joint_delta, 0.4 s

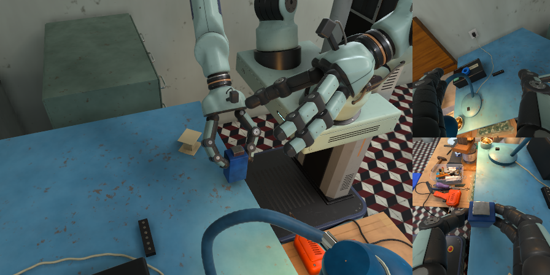R joints -25 48 20 117 59 5 -23, 410 273 82, 1 69 -73, 100 -2 0, 45, tips 0 -34 177, 15 33 178, -15 34 178. L joints -12 -40 -31 142 -41 13 63, 431 436 336, 88 1 -47, -16 -93 -32, 152, tips 0 92 177, 15 -91 178, -15 -91 178. Torso joints 392. Camera 675 816 676, -25 -71 -66, -95 33 0

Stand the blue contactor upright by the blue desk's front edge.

R534527535502501463491486t500514496i500489498m500489498 L501500500500500499500500
